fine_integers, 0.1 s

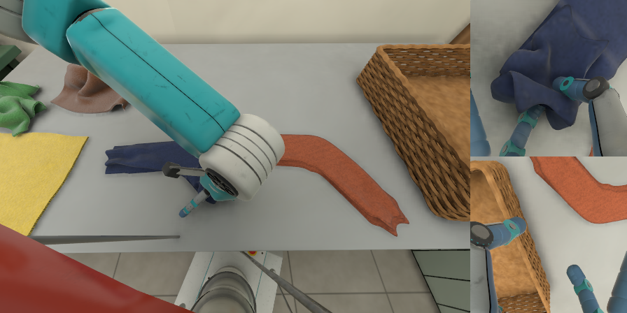R 403 -237 259, 0 -1 -100, 62 78 0, 60, tips 0 -37 124, 96 0 109, 0 36 123, -92 0 112. L 254 104 16, 14 27 -95, 42 85 31, 14, tips 0 14 123, 96 0 109, 0 -13 122, -93 0 111. Base. Head 20 60. Camera 138 23 374, 47 17 -87, 34 -94 0
40333,-23657,25921,10375,29642,-85,5960,0,-3660,12374,9609,0,10859,0,3640,12328,-9204,0,11218,25419,10436,1588,6895,29484,4637,1436,0,1447,12284,9588,0,10888,0,-1329,12191,-9334,0,11111,0,0,0,3510,10495

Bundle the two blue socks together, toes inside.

40335,-23662,25915,10374,29643,-84,5940,0,-3657,12379,9619,0,10838,0,3631,12343,-9598,0,10825,25538,10720,1593,6832,29164,5704,902,0,1047,12184,9660,0,10815,0,-1029,12091,-9602,0,10845,2,3,-4,3523,10489
